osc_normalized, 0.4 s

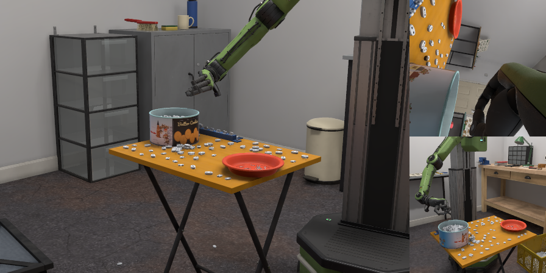R 324 -588 146, 82 -44 -37, 54 82 21, 0, tips 17 40 106, 19 52 108, 7 44 67, -10 42 59. Base. Camera 1850 353 444, -84 -48 -24, -50 87 1

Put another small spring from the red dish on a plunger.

[-0.174, 0.120, 0.070, -0.280, -0.163, 0.176, 0.99, 0.000, 0.000, 0.000, 0.000, 0.000, 0.000, 0.000, 0.000, 0.000, 0.000, 0.000, 0.000, 0.000, 0.000, 0.000]
